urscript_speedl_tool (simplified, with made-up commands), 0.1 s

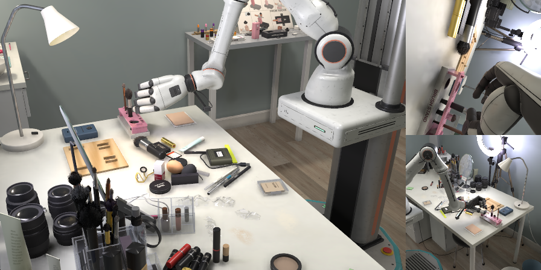R -235 584 1451, -85 33 41, -44 -1 -90, 12, tips 24 43 155, 25 91 156, 9 61 105, -14 57 94, -30 56 85. Base. Camera 1423, 0 44 90, 100 0 0

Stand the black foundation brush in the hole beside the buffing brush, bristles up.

speedl(in_tool([0.014, -0.001, -0.095, 0.00, 0.00, 0.00]), a=5)
rq_move(233)
set_thumb([0.000, 0.000, 0.000])
set_index([0.000, 0.000, 0.000])
set_middle([0.000, 0.000, 0.000])
set_ring([0.000, 0.000, 0.000])
set_little([0.000, 0.000, 0.000])
set_base([0.000, 0.000, 0.00])
